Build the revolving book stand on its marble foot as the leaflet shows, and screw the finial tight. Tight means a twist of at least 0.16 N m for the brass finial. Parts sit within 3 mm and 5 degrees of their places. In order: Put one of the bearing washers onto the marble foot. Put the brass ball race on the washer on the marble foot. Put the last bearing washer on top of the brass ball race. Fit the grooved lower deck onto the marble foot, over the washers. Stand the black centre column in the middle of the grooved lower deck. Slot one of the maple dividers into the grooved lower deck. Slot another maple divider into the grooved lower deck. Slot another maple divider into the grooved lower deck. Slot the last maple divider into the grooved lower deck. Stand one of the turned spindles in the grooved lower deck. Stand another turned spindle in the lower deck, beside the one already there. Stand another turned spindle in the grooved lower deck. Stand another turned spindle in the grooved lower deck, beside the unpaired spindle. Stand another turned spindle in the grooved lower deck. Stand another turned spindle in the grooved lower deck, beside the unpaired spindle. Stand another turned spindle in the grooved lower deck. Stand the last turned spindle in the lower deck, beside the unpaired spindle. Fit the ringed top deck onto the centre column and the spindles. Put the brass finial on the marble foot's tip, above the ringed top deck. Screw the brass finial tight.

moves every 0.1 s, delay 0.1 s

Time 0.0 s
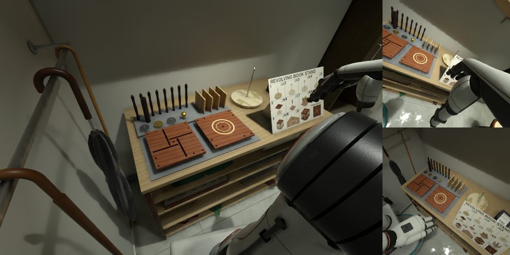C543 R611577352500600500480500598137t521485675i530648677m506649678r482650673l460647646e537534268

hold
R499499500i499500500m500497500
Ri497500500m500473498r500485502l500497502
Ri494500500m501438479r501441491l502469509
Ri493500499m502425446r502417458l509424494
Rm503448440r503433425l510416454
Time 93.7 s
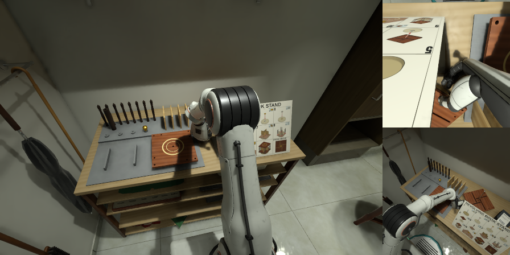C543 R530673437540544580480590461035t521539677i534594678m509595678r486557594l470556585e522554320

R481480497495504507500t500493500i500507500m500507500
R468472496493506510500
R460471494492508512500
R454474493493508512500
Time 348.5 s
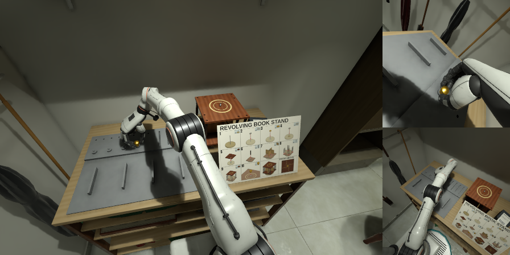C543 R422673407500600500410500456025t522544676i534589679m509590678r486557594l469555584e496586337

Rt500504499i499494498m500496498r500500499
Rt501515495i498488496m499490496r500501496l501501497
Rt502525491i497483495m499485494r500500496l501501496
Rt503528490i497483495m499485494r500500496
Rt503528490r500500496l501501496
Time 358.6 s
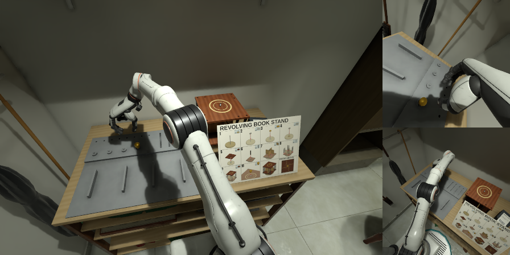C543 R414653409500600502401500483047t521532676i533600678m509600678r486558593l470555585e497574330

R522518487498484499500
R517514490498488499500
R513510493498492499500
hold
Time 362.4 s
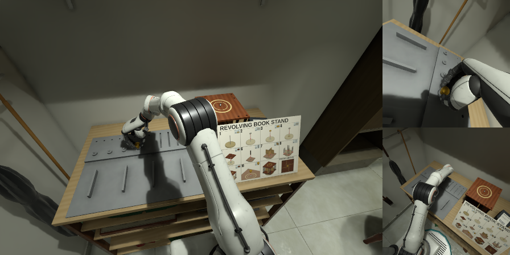C543 R423673402500600498401500512019t518545676i534584678m508586678r486561580l469559572e502565324

hold
hold
R501495500501507500500
R501495500500514500500t510529490m500484493
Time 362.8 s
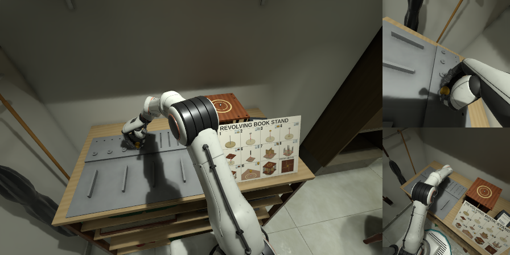C543 R424673402500600499401500516019t518545676i534584678m508586678r485561580l469559572e502563322

R500495499500521500500
R500495498501526500500
R500495498501527500500
R500495498501522500500
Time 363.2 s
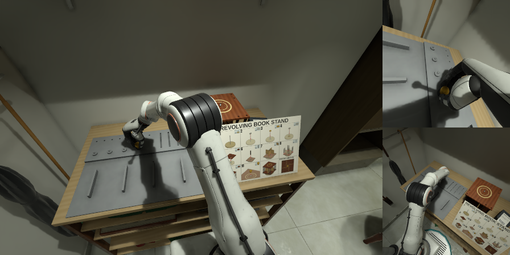C543 R424673403500600499412500547020t520545676i534585678m509586678r485561580l469559572e503558317

R500495498501515500500
R500495499501507499500t511530490
hold
Rt513530489i497486495m499483492
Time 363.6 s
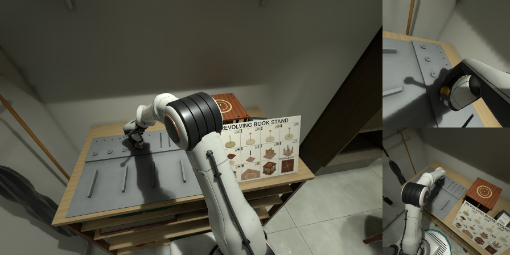C543 R424673402500600499422501562019t517545676i534584677m509586678r485561580l469559572e502555313

hold
R501495499501503500500
R501495499501508500500t514530489
R501495499500512500500
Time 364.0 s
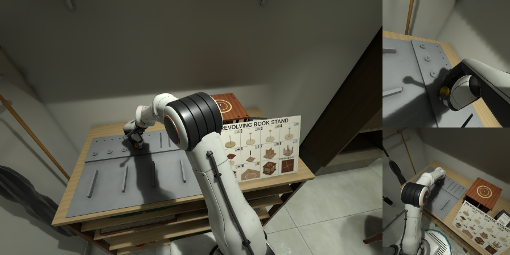C543 R424673402500600500423500564019t520545676i534585678m509586678r485561580l469559572e502555313

R500495499500514500500
R500495499500514500500
R500496499500514500500
R501496499501514500500
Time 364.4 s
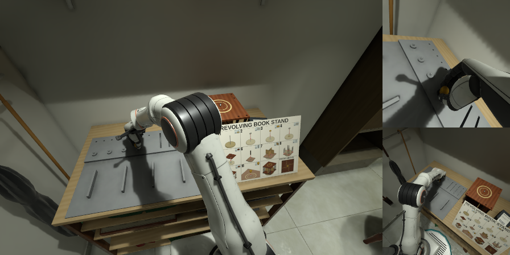C543 R424673402500600499438501578019t524545676i534585678m508585678r485561580l469559572e501554310

R500496498501515500500t506530489i497483494m500486493
R500496499500516500500
R500496499500516499500
R500496499501517499500
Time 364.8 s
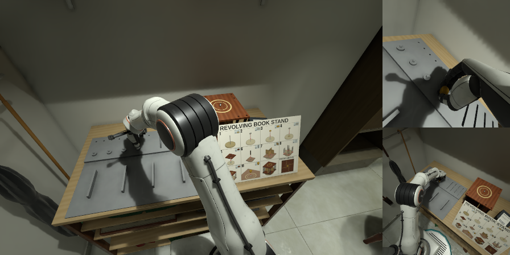C543 R424673402499600499456501590019t523545676i534585678m509585678r485561580l469559572e499553308

R500496499501517499500
R500496500500518499500
R500496500500524499500
R500496500501529499500
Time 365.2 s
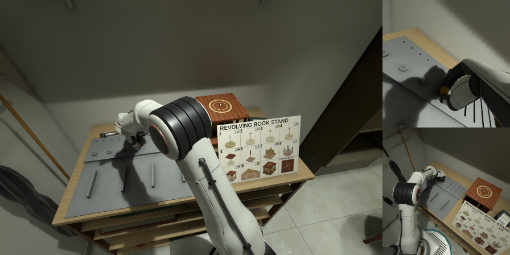C543 R423673402499600499482501598019t522545676i535585678m509586678r485561580l469559572e496554307

R500496500501525499500
R500496500501518499500
R501496500500509499500
hold
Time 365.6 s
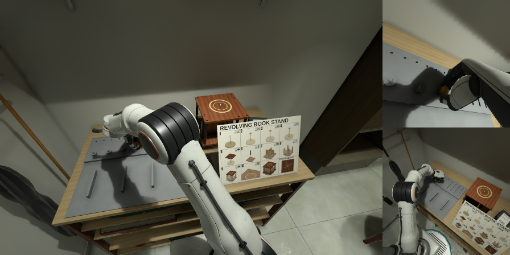C543 R423673403499600500514500599019t522545676i535585678m509585678r485561580l469559572e490558307

R501497500500501500500
hold
hold
R501496500500506500500
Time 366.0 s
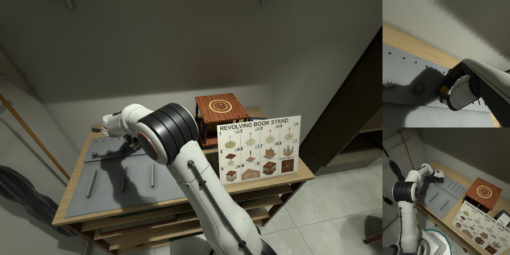C543 R423673403500600500515501599019t522545676i535585678m509585678r485561580l469559572e489558307

R501495500500512500500
R501495500501522500500
R501495500501531499500
R501495499500537499500
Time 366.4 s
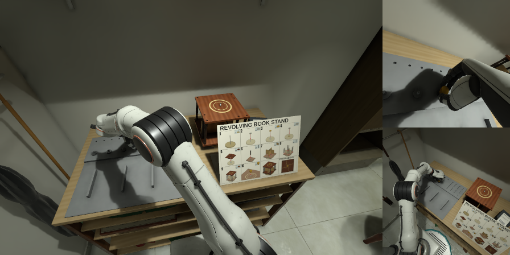C543 R423672403499600500538500592019t523545676i535585678m509585678r485561580l469559572e486561308

R501495500500540499500
R501495500500539499500
R501496499500536500500
R501496499500527500500
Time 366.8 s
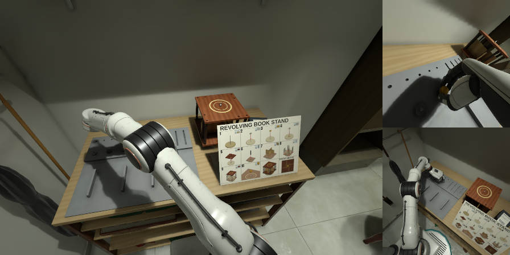C543 R423672403500600501582500557019t524545676i535585678m509585678r485561580l469559572e476576314

R502499498499518500500
R503502498499509499500t502530490m499488495
R502502498499503499500
hold
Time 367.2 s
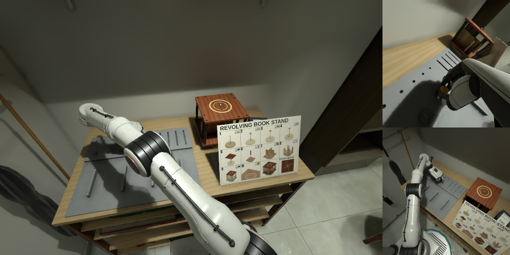C543 R423671403500600501593500536019t526545676i534586678m509584677r485561580l469559572e472589319

hold
R502497499t501530489
R502494500t501526491i496484495m500490496
Rt500524492i497486495m500491496
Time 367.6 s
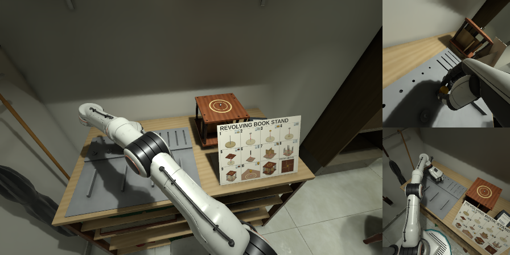C543 R423671403500600500593500536019t525545676i534586678m509584678r485561580l469559572e471590319

Rt500522493m500491496
R501498499t500521493i497486495m500492496
Rt500520494
Rt499519494i497487496m500493497
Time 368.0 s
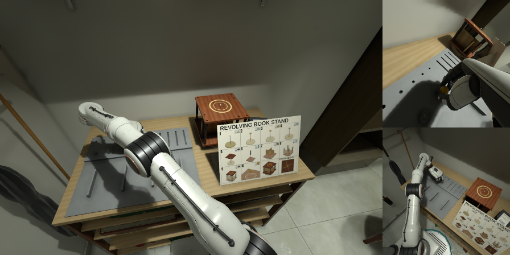C543 R423670403500600500593500536020t525544676i534586678m509584678r485561580l469559572e472590319

R501495499i498488496
R502490499
R502488499t500518495
R501490499
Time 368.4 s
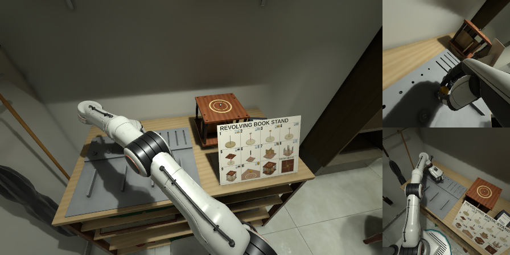C543 R423668403500600500593500536020t523544676i534586678m509585678r485561580l469559572e472589319

R501494499
hold
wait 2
R501498499
hold
